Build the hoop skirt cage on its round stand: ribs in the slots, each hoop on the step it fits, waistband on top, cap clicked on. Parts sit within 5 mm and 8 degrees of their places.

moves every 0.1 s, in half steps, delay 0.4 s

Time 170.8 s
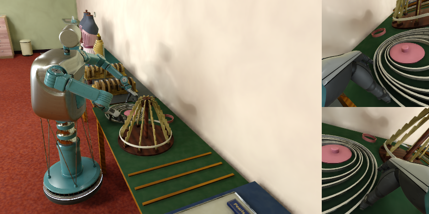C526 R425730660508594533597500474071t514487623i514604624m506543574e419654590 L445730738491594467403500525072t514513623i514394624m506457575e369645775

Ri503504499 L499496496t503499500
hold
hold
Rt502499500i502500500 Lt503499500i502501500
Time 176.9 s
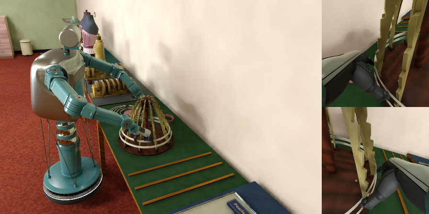C526 R484713567501594534600500499064t516490622i515596626m506543574e398636528 L484713649500594466400500500064t515508622i516403626m506457575e416653723

R491482482499500502500 L498492528
R483464478497504503500t498498501i500506499 L495486541t500501501i500494499
R463444488493510506500t496497501i498511498 L489490553500504500500t497503501i499492498e488484551
R445430504490514509500t497497501i498510498 L481500558500506500500i499493498
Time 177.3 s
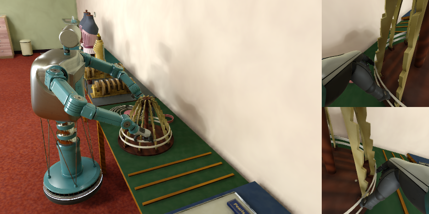C526 R484713566500594534600500500063t518491622i517594627m506543574e397636528 L483713650500594466400500500063t517508623i516403626m506457575e416653724

R433422520489518512500i498506498 L478506561500508500500t498503500
R430422531487520512500t499500500 L474510562501508502500
R429426544487520512500e482464489 L475508564501508502500
R429434556487520512500 L475508564500508500500
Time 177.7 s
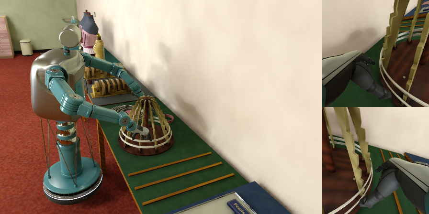C526 R478704563499595531600503495069t516489623i516602625m506543574e391629522 L482711659499594466400500502069t517510624i516396624m506457575e413650734

R430444568489520512500 L477510563500508500500
R434454580489518512500 L476510561500508500500e472484546
R439468589490516509500 L476508561500506500500
R443480596492514507500 L477508563500506500500
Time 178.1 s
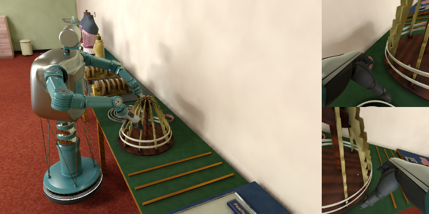C526 R463688570495597523597509480071t515488623i515606624m506543574e386622519 L476712672497594466400500508072t516512623i516394624m506457575e407649746

R448496601495512504500 L475510564501508502500
R454508605496510501500 L474510562501508502500
R460522606498508501500e583502590 L476508561500508500500
R464530604501506498500e575510593 L476508561500508500500
